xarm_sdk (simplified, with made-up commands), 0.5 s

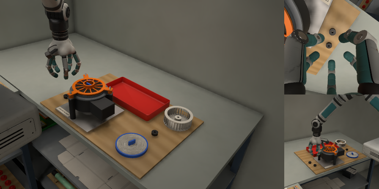R 544 299 143, 1 0 -100, 51 86 0, 57, tips 0 -37 147, 35 -12 147, 22 30 147, -21 29 146, -35 -12 146. Base. Camera -59 -485 652, 71 46 -53, 58 -81 7
arm.set_servo_cartesian([543.8, 298.6, 142.5, 179.8, 0.3, 149.1])
arm.set_gripper_position(308)
arm.move_thumb(0.0, -37.0, 146.8)
arm.move_index(35.1, -11.7, 146.5)
arm.move_middle(21.5, 29.7, 146.7)
arm.move_ring(-21.4, 29.4, 146.4)
arm.move_little(-34.8, -11.6, 146.5)
base.move(0.0, 0.0, 0.0)

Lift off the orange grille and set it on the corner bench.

arm.set_servo_cartesian([542.6, 214.4, 186.5, 180.4, 0.1, 169.2])
arm.set_gripper_position(311)
arm.move_thumb(0.0, -37.4, 146.8)
arm.move_index(34.9, -11.7, 146.6)
arm.move_middle(21.6, 29.7, 146.7)
arm.move_ring(-21.4, 29.6, 146.4)
arm.move_little(-35.3, -11.8, 146.2)
base.move(-0.1, 0.0, 0.0)
